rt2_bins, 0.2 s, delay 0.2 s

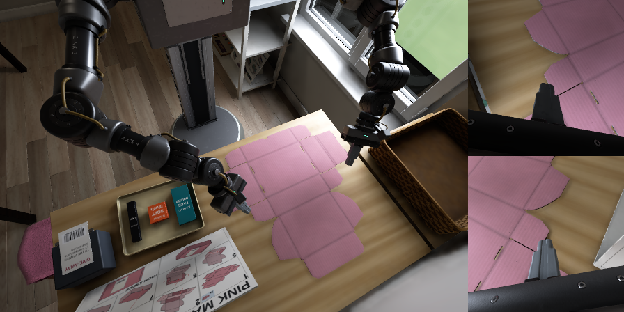R 696 -92 56, 51 39 -77, 62 -79 1, 0. L 697 319 56, 51 -39 -77, -61 -79 0, 0. Base. Camera 796 -209 720, -38 22 -90, 42 91 4

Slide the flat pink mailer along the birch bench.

0 128 128 117 129 128 128 255 128 128 116 128 128 128 255 128 128 128
